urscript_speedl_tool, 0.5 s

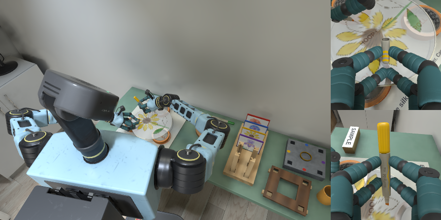R -210 816 811, -75 50 44, 46 -8 88, 8, tips 19 -13 130, 19 11 131, -19 13 131, -19 -12 131. L -257 862 716, 74 65 17, 23 -1 -97, 5, tips 19 10 130, 19 -11 131, -19 -3 130, -19 6 130. Base. Camera 923, -7 73 68, 99 10 0

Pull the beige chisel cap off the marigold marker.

speedl(in_tool([0.000, 0.001, 0.000, 0.00, 0.00, 0.00]), a=5) # right
rq_move(255) # right
set_thumb([0.000, 0.000, 0.000]) # right
set_index([0.000, 0.000, 0.000]) # right
set_middle([0.000, 0.000, 0.000]) # right
set_ring([0.000, 0.000, 0.000]) # right
speedl(in_tool([-0.002, 0.001, 0.001, 0.01, 0.01, 0.01]), a=5) # left
rq_move(255) # left
set_thumb([0.000, 0.000, 0.000]) # left
set_index([0.000, 0.000, 0.000]) # left
set_middle([0.000, 0.000, 0.000]) # left
set_ring([0.000, 0.000, 0.000]) # left
set_base([0.000, 0.000, 0.000])
